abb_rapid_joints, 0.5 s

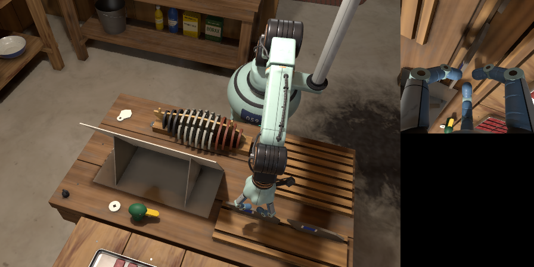R joints -7 32 75 -2 62 8, 565 64 949, 0 -1 -100, 100 -1 1, 20, tips 0 -18 132, 15 9 132, -16 9 132. Torso joints 230. Base. Camera 1077 29 1882, -61 -17 -77, -29 96 2
MoveAbsJ [-6.7,32.3,75.5,-1.8,62.4,7.8], vmax, fine, tool0;
g_MoveTo 19.7;
Set_thumb [0.0,-18.1,132.2];
Set_index [15.4,8.7,132.3];
Set_middle [-15.5,8.7,132.4];
Set_torso [230.0];
Set_base [0.0,0.0,0.0];

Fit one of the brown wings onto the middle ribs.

MoveAbsJ [-6.6,33.8,77.8,-1.9,58.3,7.8], vmax, fine, tool0;
Set_thumb [0.0,-18.0,132.2];
Set_index [15.2,8.7,132.3];
Set_middle [-15.1,8.7,132.4];
